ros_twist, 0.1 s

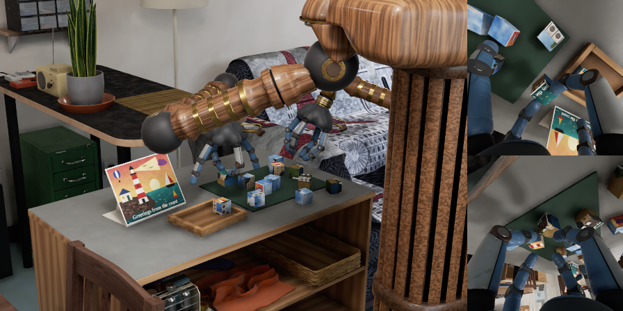R 689 -75 95, 6 47 -88, -43 80 41, 51, tips 0 -35 178, 35 0 179, 0 35 179, -35 0 179. L 597 256 103, 1 0 -100, -99 -11 -1, 33, tips 0 25 163, 117 0 177, 0 -27 163, -121 0 175. Base. Camera -1192 1175 857, 84 -44 -33, -47 -88 0

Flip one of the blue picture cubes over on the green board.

right_twist: {linear: {x: 0.004, y: 0.000, z: 0.004}, angular: {x: 0.10, y: 0.38, z: 0.35}}
right_gripper: {position: 0.050}
right_thumb: {thumb_x: 0.000, thumb_y: 0.000, thumb_z: 0.000}
right_index: {index_x: 0.000, index_y: 0.000, index_z: 0.000}
right_middle: {middle_x: 0.000, middle_y: 0.000, middle_z: 0.000}
right_ring: {ring_x: 0.000, ring_y: 0.000, ring_z: 0.000}
left_twist: {linear: {x: -0.175, y: 0.110, z: 0.005}, angular: {x: 0.01, y: -0.05, z: -1.88}}
left_gripper: {position: 0.018}
left_thumb: {thumb_x: 0.000, thumb_y: 0.000, thumb_z: 0.000}
left_index: {index_x: 0.000, index_y: 0.000, index_z: 0.000}
left_middle: {middle_x: 0.000, middle_y: 0.000, middle_z: 0.000}
left_ring: {ring_x: 0.040, ring_y: 0.000, ring_z: 0.024}
cmd_vel: {linear: {x: 0.000, y: 0.000}, angular: {z: 0.00}}
